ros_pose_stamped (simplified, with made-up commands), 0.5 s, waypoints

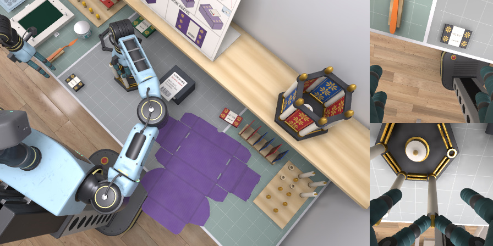R 487 31 139, -22 4 -97, -17 -99 0, 68, tips 19 -42 131, 19 42 131, -19 11 129, -19 -8 129. L 326 323 189, 0 0 -100, 0 -100 0, 112, tips 19 66 131, 19 -66 131, -19 -66 131, -19 66 131. Base. Camera 162 -431 1154, 24 14 -96, 50 -87 0
right_pose: {position: {x: 0.4868, y: 0.0314, z: 0.1386}, orientation: {x: -0.990, y: 0.083, z: 0.114, w: 0.009}}
right_gripper: {position: 0.0682}
right_thumb: {thumb_x: 0.0187, thumb_y: -0.0423, thumb_z: 0.1310}
right_index: {index_x: 0.0186, index_y: 0.0421, index_z: 0.1309}
right_middle: {middle_x: -0.0186, middle_y: 0.0111, middle_z: 0.1286}
right_ring: {ring_x: -0.0186, ring_y: -0.0081, ring_z: 0.1285}
left_pose: {position: {x: 0.3264, y: 0.3231, z: 0.1894}, orientation: {x: 1.000, y: 0.000, z: -0.001, w: 0.000}}
left_gripper: {position: 0.1117}
left_thumb: {thumb_x: 0.0186, thumb_y: 0.0661, thumb_z: 0.1311}
left_index: {index_x: 0.0186, index_y: -0.0661, index_z: 0.1310}
left_middle: {middle_x: -0.0186, middle_y: -0.0661, middle_z: 0.1310}
left_ring: {ring_x: -0.0186, ring_y: 0.0661, ring_z: 0.1310}
base: {forward: 0.0000, left: 0.0000, turn_left: 0.000}

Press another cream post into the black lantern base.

right_pose: {position: {x: 0.4868, y: 0.0316, z: 0.1433}, orientation: {x: -0.990, y: 0.083, z: 0.113, w: 0.009}}
right_gripper: {position: 0.0613}
right_thumb: {thumb_x: 0.0187, thumb_y: -0.0363, thumb_z: 0.1310}
right_index: {index_x: 0.0186, index_y: 0.0361, index_z: 0.1309}
right_middle: {middle_x: -0.0186, middle_y: 0.0163, middle_z: 0.1309}
right_ring: {ring_x: -0.0186, ring_y: -0.0129, ring_z: 0.1306}
left_pose: {position: {x: 0.3262, y: 0.3229, z: 0.1894}, orientation: {x: 1.000, y: 0.000, z: 0.000, w: 0.000}}
base: {forward: -0.0001, left: 0.0001, turn_left: 0.000}
